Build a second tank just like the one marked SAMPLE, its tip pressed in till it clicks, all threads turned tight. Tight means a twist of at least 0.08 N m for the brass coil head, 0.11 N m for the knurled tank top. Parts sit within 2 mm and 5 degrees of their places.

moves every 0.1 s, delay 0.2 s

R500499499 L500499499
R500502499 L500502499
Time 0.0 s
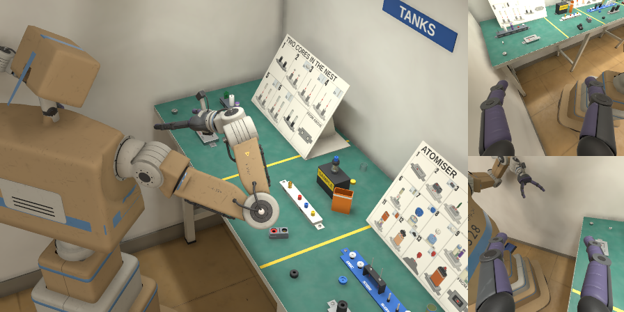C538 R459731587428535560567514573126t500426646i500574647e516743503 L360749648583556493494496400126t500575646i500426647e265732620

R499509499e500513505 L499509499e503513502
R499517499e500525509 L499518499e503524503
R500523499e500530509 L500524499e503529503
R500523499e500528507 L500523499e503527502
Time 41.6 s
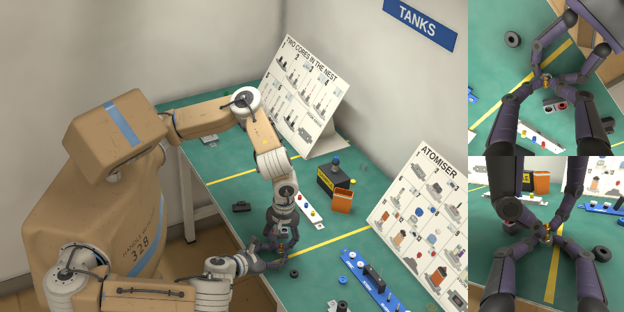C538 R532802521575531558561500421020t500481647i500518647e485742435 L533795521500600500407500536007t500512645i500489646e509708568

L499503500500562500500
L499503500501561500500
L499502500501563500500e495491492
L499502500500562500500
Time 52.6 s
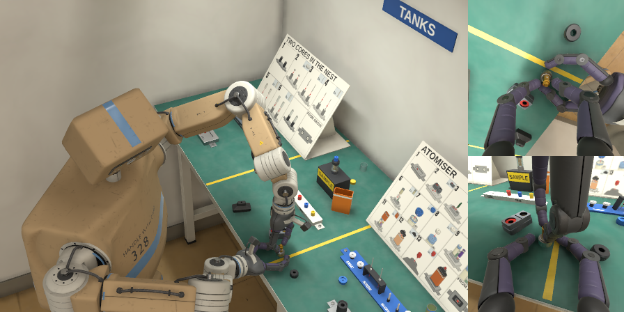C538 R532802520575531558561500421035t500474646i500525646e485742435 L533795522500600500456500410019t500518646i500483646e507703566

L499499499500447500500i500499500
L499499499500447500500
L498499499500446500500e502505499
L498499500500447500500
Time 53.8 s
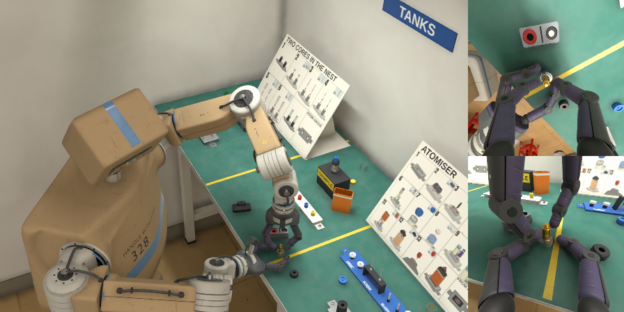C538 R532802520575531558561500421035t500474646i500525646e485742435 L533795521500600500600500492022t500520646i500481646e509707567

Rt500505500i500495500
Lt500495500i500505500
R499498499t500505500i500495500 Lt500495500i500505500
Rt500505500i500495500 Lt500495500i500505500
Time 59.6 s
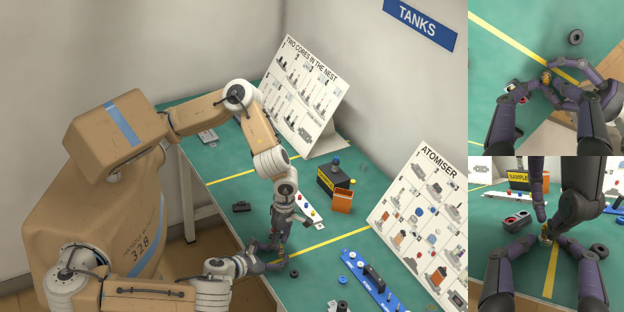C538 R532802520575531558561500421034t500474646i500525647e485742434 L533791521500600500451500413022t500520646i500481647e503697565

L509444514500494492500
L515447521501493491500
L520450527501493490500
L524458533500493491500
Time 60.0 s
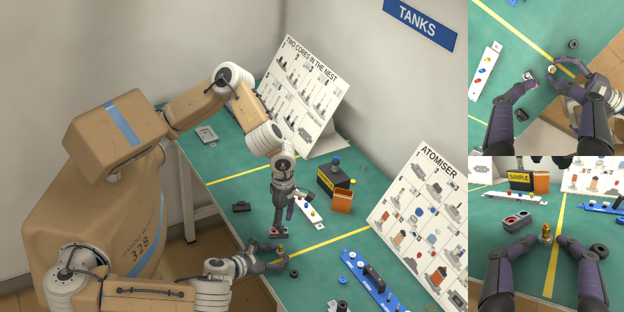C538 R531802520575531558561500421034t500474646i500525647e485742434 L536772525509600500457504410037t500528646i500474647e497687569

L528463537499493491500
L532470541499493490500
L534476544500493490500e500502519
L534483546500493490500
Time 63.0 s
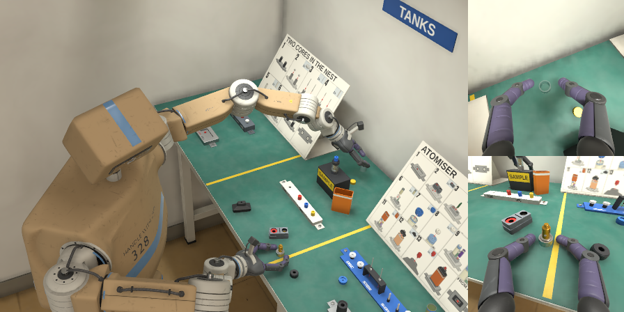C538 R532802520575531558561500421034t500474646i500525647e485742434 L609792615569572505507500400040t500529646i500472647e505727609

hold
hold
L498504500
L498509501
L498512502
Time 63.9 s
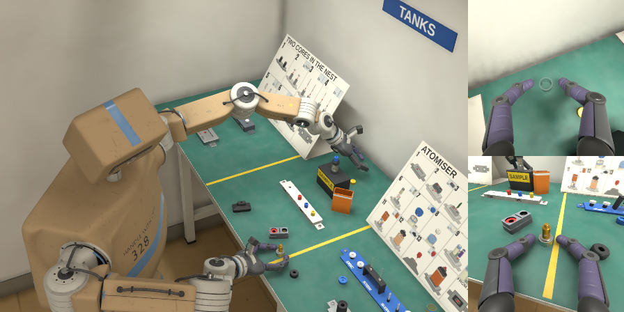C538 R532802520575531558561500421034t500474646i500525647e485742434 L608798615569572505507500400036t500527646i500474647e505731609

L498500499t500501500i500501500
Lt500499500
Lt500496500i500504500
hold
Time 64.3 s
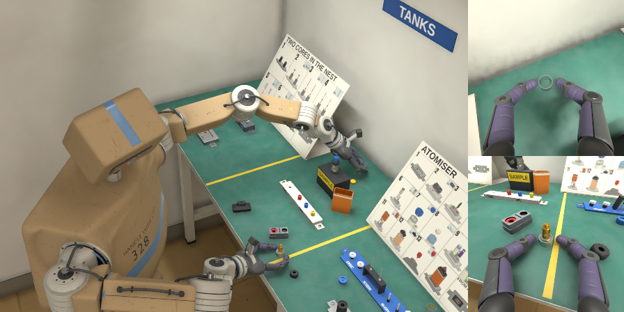C538 R532802520575531558561500421034t500474646i500525647e485742434 L609800615569572505507500400030t500524646i500478646e506732608

Lt500496500i500505500
Lt500496500i500504500
Lt500500501i500501500
Lt500496499i500507498
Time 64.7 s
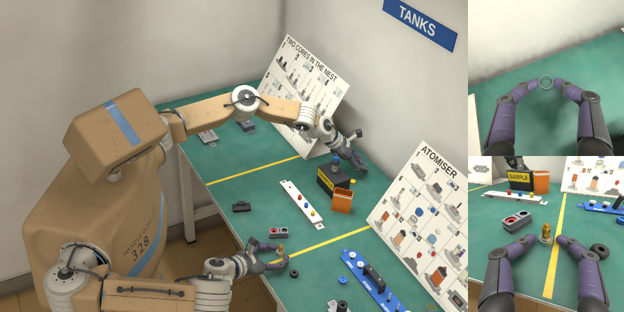C538 R532802520575531558561500421034t500474646i500525647e485742434 L609800615569572505507500400022t500520646i500481647e506732608

Lt500491497i500514495
Lt500488495i500517493
hold
Lt500487495i500517493
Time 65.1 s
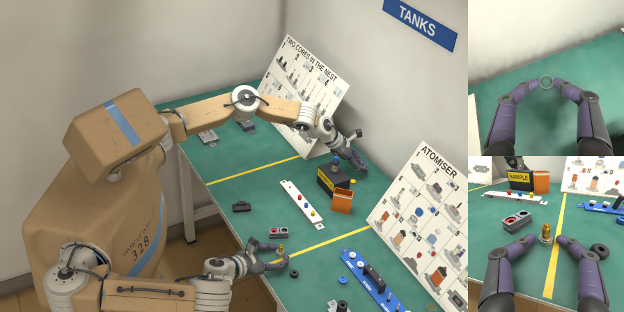C538 R532802520575531558561500421034t500474646i500525647e485742434 L609800615569572505507500400019t500519646i500483646e505732608

hold
hold
L498488499500501500500
L497476498500503501500
L494462495500507501500
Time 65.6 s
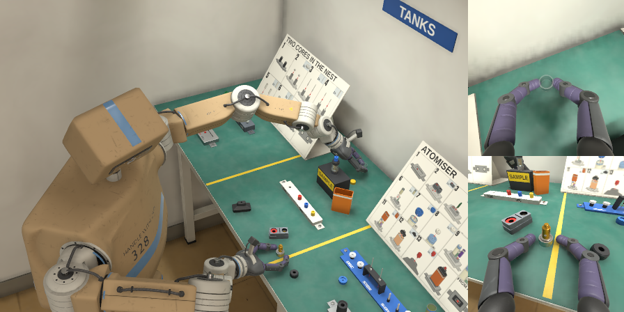C538 R532802520575531558561500421034t500474646i500525647e485742434 L609799615569572504506500400018t500518646i500484646e505731609

L490452491500510502500
L484449484501511503500
L479450476501512503500
L474454469500513502500
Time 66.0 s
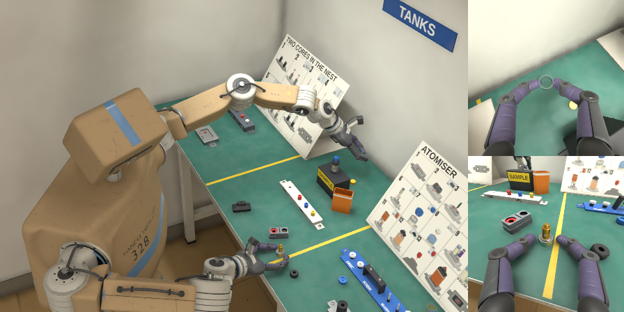C538 R532802520575531558561500421034t500474646i500525647e485742434 L605781611568574496494501400018t500518646i500484646e502720612

L470460465500513502500
L466466461500513502500
L464472458500512502500
L463478456500512502500
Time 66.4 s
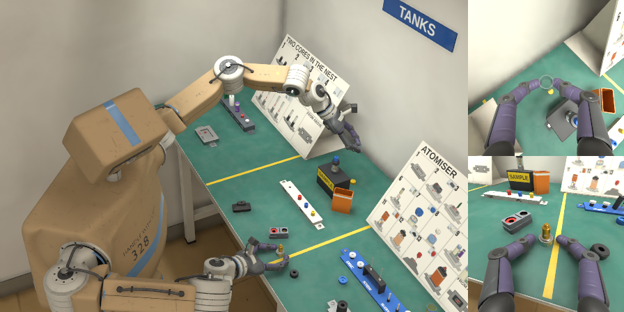C538 R532802520575531558561500421034t500474646i500525647e485742434 L594765597564575485476501403018t500518646i500484646e493709618

L462482455500512502500
L462486454500512502500e490490504
L461490454499511501500e493492502
L461494452499511501500e494495502
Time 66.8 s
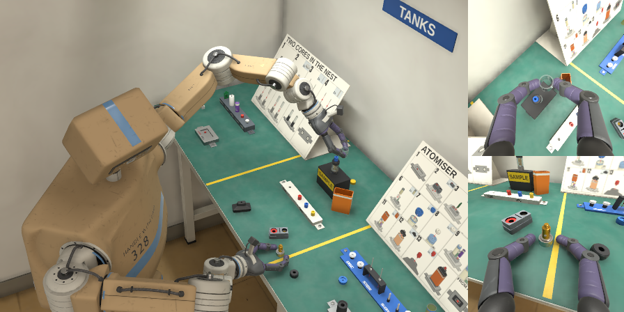C538 R532802520575531558561500421034t500474646i500525647e485742434 L579757579560576475460501408018t500518646i500484646e487705622

L461499453499511501500e498497500
L460503452499512501500e500497498
L462505454499512500500
L461510453499512500500
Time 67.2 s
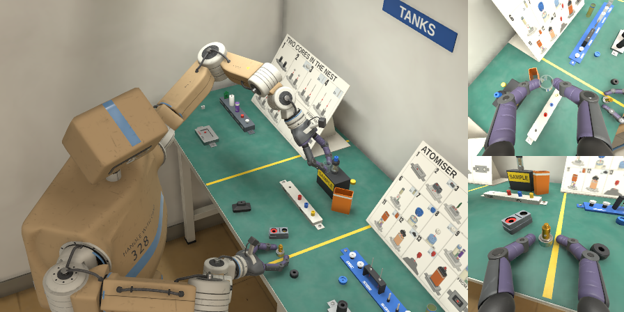C538 R532802520575531558561500421034t500474646i500525647e484742434 L563757560555576465447500415018t500518646i500484646e485703623

L462514454499512500500
L464520456498512499500
L466524458498512499500
L467530461498513499500e516507488
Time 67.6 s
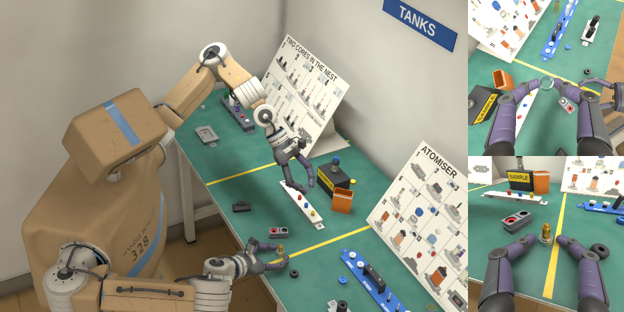C538 R532802520575531558561500421034t500474646i500525647e485742434 L547763541550574456434500425018t500518646i500484646e488703620

L470534464498513499500
L476535472498510499500
L482534479498507499500
L487530486
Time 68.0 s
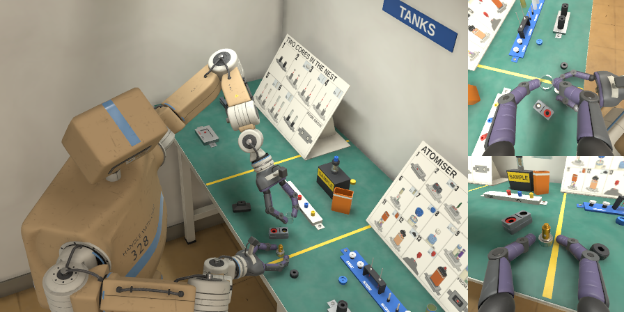C538 R532802520575531558561500421034t500474646i500525647e484742434 L537775527544573447423500436018t500518646i500484646e493705616

L492522492
L495512496
L497503498
hold
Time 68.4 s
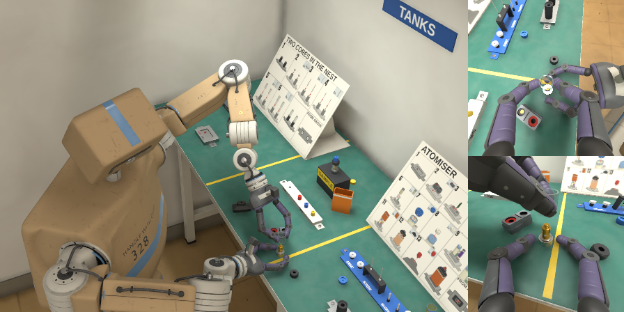C538 R532802520575531558561500421034t500474646i500525647e484742434 L532787522542572445420500440018t500518646i500484646e500713611

hold
hold
hold
L500499500
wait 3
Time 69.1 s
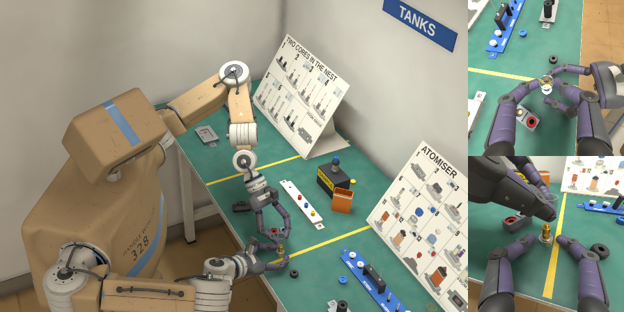C538 R532802520575531558561500421034t500474646i500525647e484742434 L532787522542572444420500440018t500518646i500484646e500713612

L499500499
L499502499
L499504499
L498504499
L498505499
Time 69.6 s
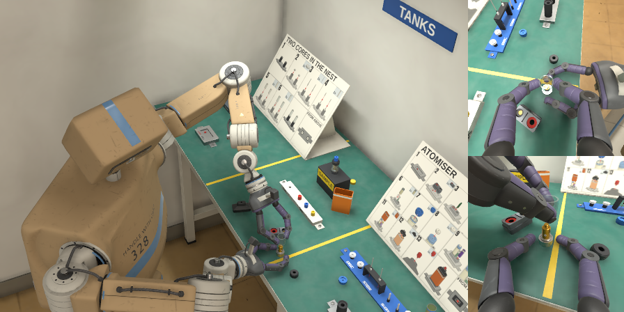C538 R532802520575531558561500421034t500474646i500525647e484742434 L532788522542572444420500440018t500518646i500484646e500714612

L498504499
L499504499
L499504499
L499505500
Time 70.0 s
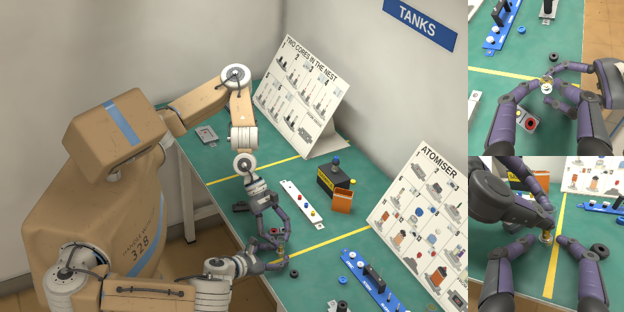C538 R532802520575531558561500421034t500474646i500525647e484742434 L532790522542572444420500440018t500518646i500484646e501716611

L499505500e502502497
L499504499
L499504499
L499504499
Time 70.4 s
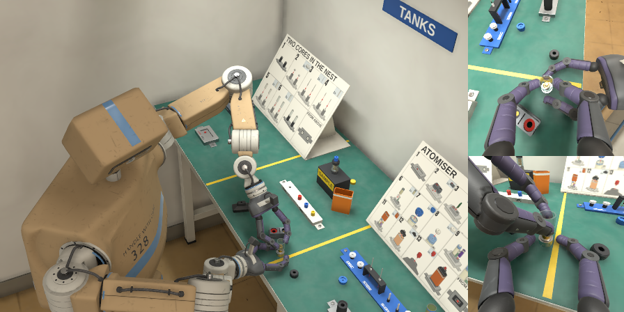C538 R532802520575531558561500421034t500474646i500525647e484742434 L532793522542572445420500440018t500518646i500484646e501717611

L499504500
L498503499
L498502499
L498502499
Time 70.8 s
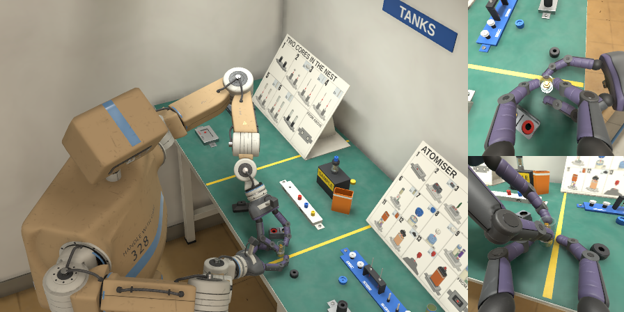C538 R532802520575531558561500421034t500474646i500525647e485742434 L532795522542572444420500440018t500518646i500484646e502719611

hold
L499501500
L499501499
L499501499
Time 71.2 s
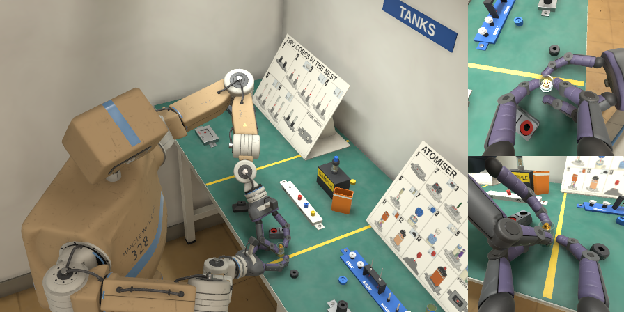C538 R532802520575531558561500421034t500474646i500525647e485742434 L532797522542572444420500440018t500518646i500484646e502720611

L499498499
hold
hold
hold
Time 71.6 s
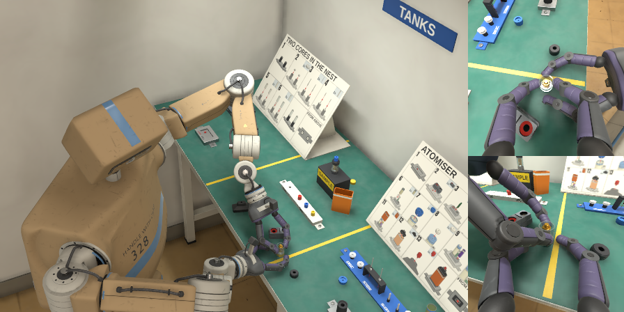C538 R532802520575531558561500421034t500474646i500525647e485742434 L532797522542572444420500440018t500518646i500484646e502720611

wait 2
Lt500490496i500513495
Lt500496499i500505499
Lt500501500i500499500
Lt500503500i500497500
Lt500505500i500496500
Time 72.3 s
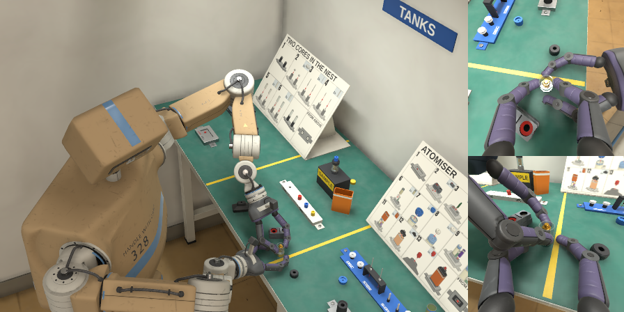C538 R532802520575531558561500421034t500474646i500525647e485742434 L532797522542572444420500440019t500518646i500483646e502720611

Lt500507500i500492500
Lt500505500
Li500496500
hold
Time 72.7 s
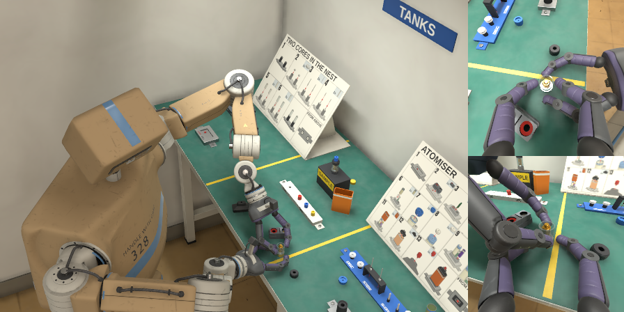C538 R532802520575531558561500421034t500474646i500525647e485742434 L532797522542572444420500440032t500525646i500477646e502720611

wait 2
L499491500
L499482500
L498472499
L499466499500498501500
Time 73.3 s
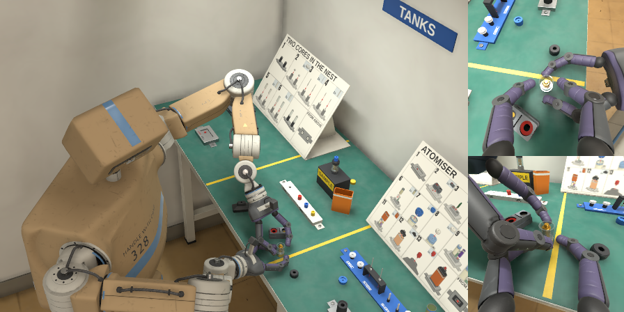C538 R532802520575531558561500421034t500474646i500525647e485742434 L532795522542572444420500440036t500527646i500474646e502718611

L502471498496486512500
L504483498492472525500t500502500i500498500
L510491496490463532500e504480477
L515494496490459532500i500498500
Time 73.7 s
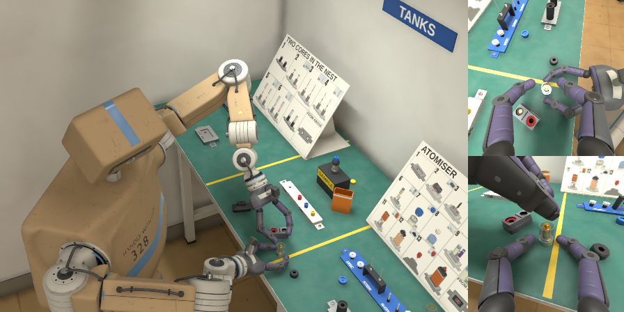C538 R532802520575531558561500421034t500474646i500525647e484742434 L533784522541574447430488430036t500527646i500474646e500709609

L517496494491457531500
L516499492492456529500
L514501490494454528500
L512502488495453526500
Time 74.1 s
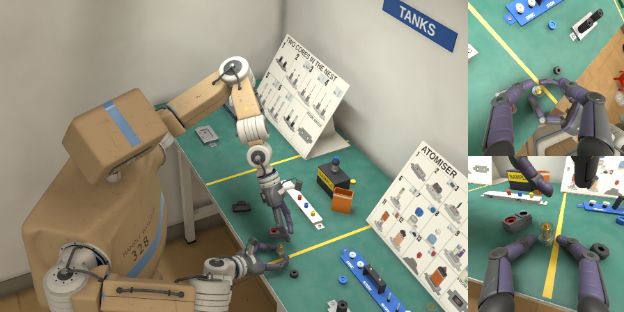C538 R532802520575531558561500421034t500474646i500525647e485742434 L539782520532585457493457410040t500528646i500472647e503704598

L509503486495452524500
L507504485497451523500e510504460
L505505485498450521500e508504457
L503506483499449519500
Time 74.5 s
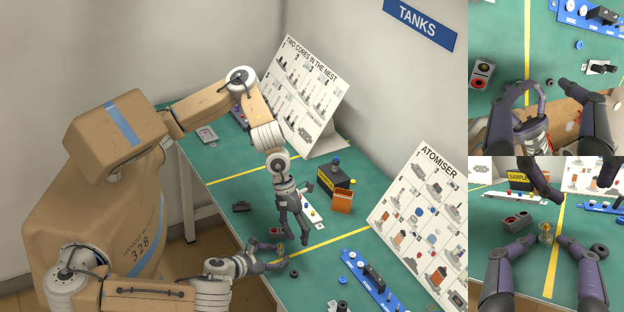C538 R532802520575531558561500421034t500474646i500525647e485742434 L544784516523593470566463434040t500528646i500472647e507705583

L500508484501449517500
L499508484502448516500
L496508484504449514500e496509450
L494509485505449513500e491507447
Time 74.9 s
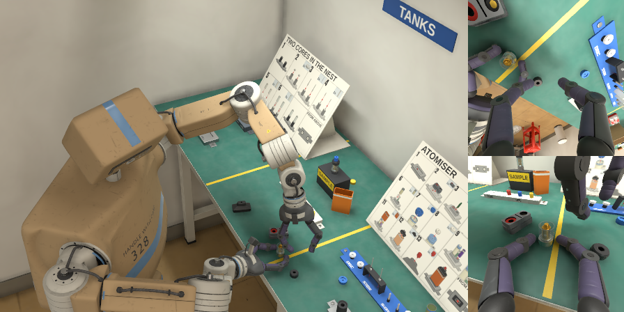C538 R532802520575531558561500421034t500474646i500525647e484742434 L545788510513598483599487499040t500528646i500472647e509709565

L494508487505453509500e488506452
L493507490505459507500e488510458
L492506492505471504500e490510468
L491506493503483502500e494508481
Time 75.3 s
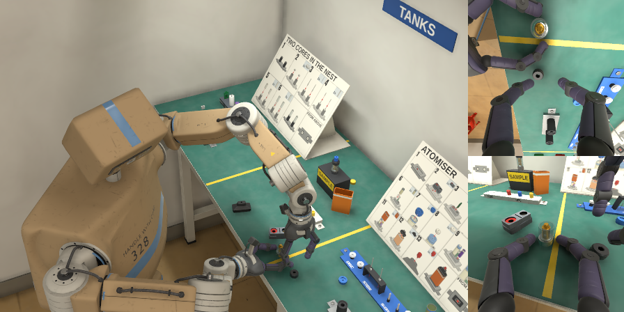C538 R532802520575531558561500421034t500474646i500525647e485742434 L543792504503600496576501564040t500528646i500472647e505712546

L493505496501492501500e497504491
L496502499
hold
hold
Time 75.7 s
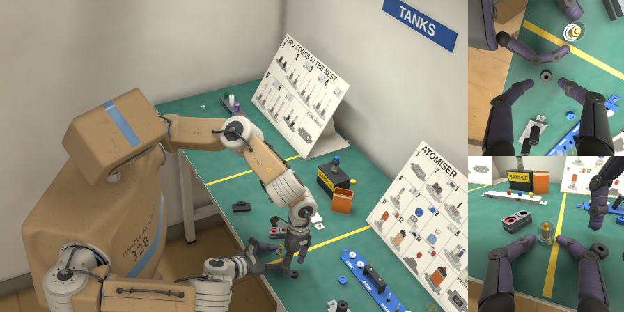C538 R532802520575531558561500421034t500474646i500525647e485742434 L541795501500600500560500580040t500528646i500472647e503713541

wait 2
L497499502
hold
L498499502
hold
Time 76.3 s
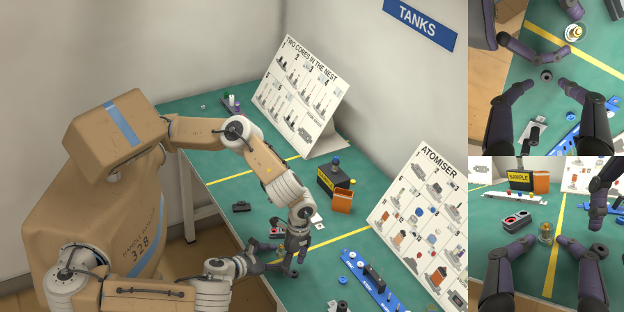C538 R532802520575531558561500421034t500474646i500525647e485742434 L541795501500600500560501580040t500528646i500472647e504713542

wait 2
L498500501
L498502501
L499504501
L499504500
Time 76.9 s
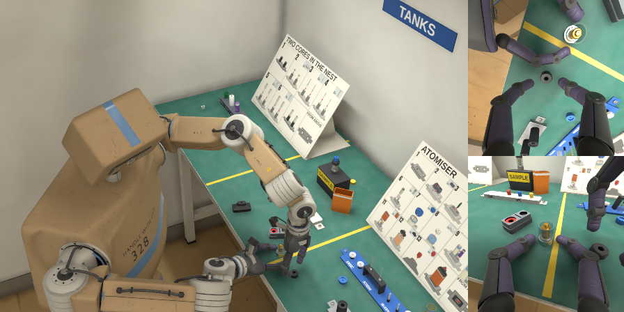C538 R532802520575531558561500421034t500474646i500525647e485742434 L541795502500600500560501580040t500528646i500472647e504713542

L498504500
L498503501
L498503501
L499504501
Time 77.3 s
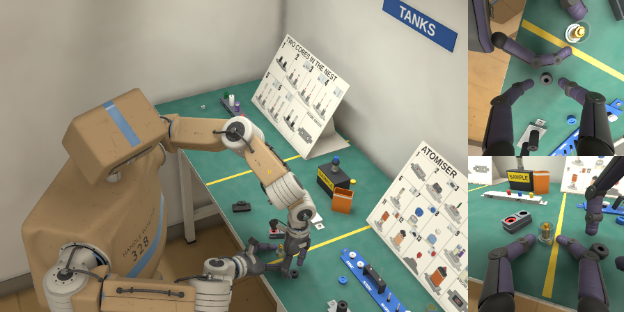C538 R532802520575531558561500421034t500474646i500525647e485742434 L541797502500600500560500580040t500528646i500472647e504714542

L499504500
L499504500
L498503501
L498501501
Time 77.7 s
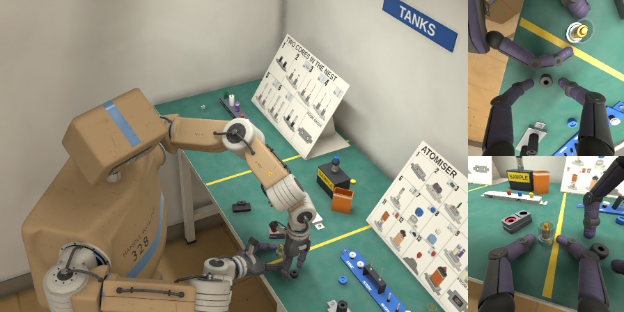C538 R532802520575531558561500421034t500474646i500525647e485742434 L541800502499600500560501580040t500528646i500472647e505716542

L498501501
L498501501
L498502501
hold
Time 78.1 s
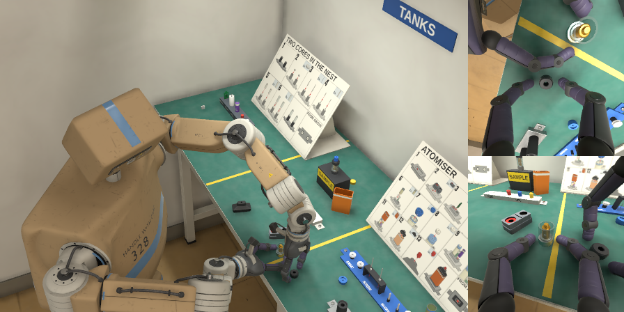C538 R532802520575531558561500421034t500474646i500525647e485742434 L541801502500600500560500580040t500528646i500472647e505716542

L498499501
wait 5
L499499500t500498500i500502500
L500499499t500496500i500504500
Lt500496500
Lt500496500i500504500
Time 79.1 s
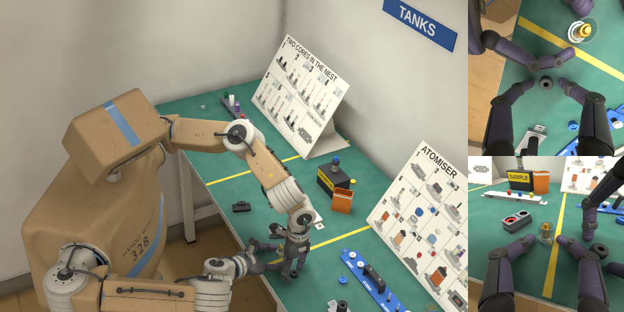C538 R532802520575531558561500421034t500474646i500525647e485742434 L541801502500600500560501580038t500527646i500473646e505717542

Lt500496500i500504500
Lt500495500i500504500
Lt500495500i500504500
Lt500495500i500504500
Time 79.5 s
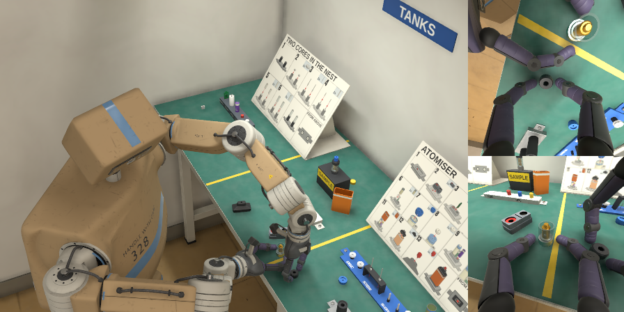C538 R532802520575531558561500421034t500474646i500525647e484742434 L541801501500600500560500580027t500522646i500478646e505717541

Lt500495500i500504500
Lt500495500i500504500
Lt500497499i500503499
Lt500492497i500511496
Lt500486494i500519492
Lt500485494i500521491
